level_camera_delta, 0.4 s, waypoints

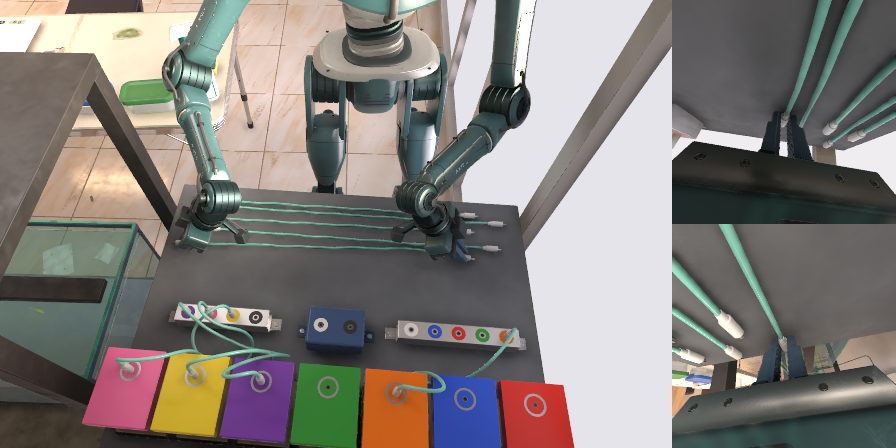R -340 866 502, -57 82 3, -5 0 -100, 10. L 264 866 466, 57 81 -13, 22 0 98, 10. Base. Camera 881, -1 85 53, 100 1 0

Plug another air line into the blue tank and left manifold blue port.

R548388419482515455490 L482421451477470539490 B500500500
